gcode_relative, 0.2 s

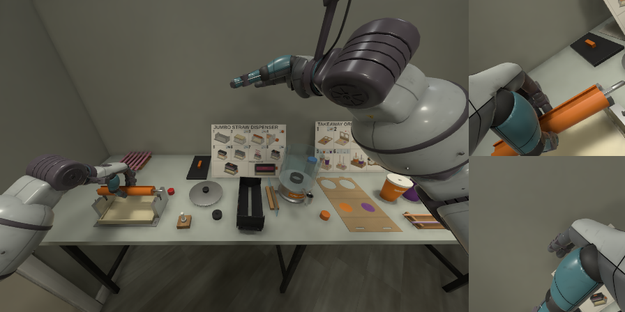R 654 -185 535, 67 70 -25, 72 -69 -3, 119, tips 21 -14 152, 30 130 154, 6 130 155. L 801 274 129, 14 -4 -99, -95 27 -14, 33, tips 21 -31 153, 30 -84 154, 6 -84 154. Base. Camera 229 -24 588, 81 -23 -54, -27 -96 0

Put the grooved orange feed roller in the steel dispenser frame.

T2 G91 G1 X2.2 Y0.3 Z-9.6 A0.1 B0.6 C0.5 S18.4
